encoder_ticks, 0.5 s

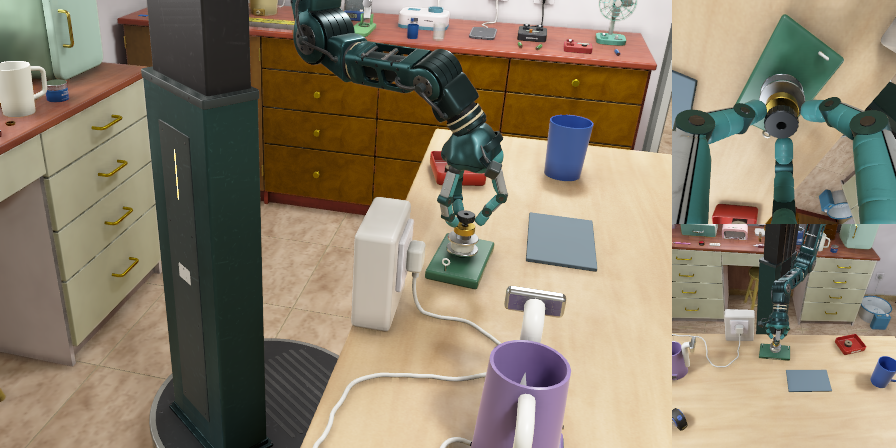R joints 85 10 84 20 -60 148, 147 -416 97, 0 1 -100, -54 84 1, 36, tips 0 -27 153, 23 13 152, -23 13 153. Torso joints 817. Base. Camera -716 -1134 638, 56 69 -46, 78 -62 2
3019,2165,3009,2278,1364,3729,36,0,-27,153,23,13,152,-23,13,153,817,0,0,2048

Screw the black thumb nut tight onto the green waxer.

3076,2296,2815,2501,1005,3030,37,0,-27,153,24,13,153,-23,14,153,817,0,0,2048
